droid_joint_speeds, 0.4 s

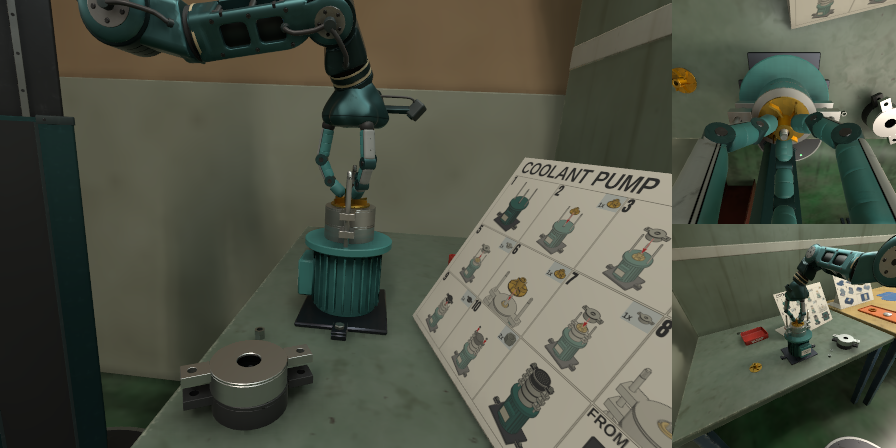R joints -41 29 71 33 -77 122, 414 374 206, 0 0 -100, 14 -99 0, 17, tips 0 -17 153, 15 9 153, -15 8 153. Torso joints 834. Base. Camera 811 -70 287, -67 70 -23, 71 70 5

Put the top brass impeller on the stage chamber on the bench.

[0.00, 0.00, 0.00, 0.00, 0.00, 0.00, 1.00, 0.000, 0.028, -0.014, -0.031, -0.019, -0.020, 0.029, -0.018, -0.022, 0.000, 0.000, 0.000, 0.000]
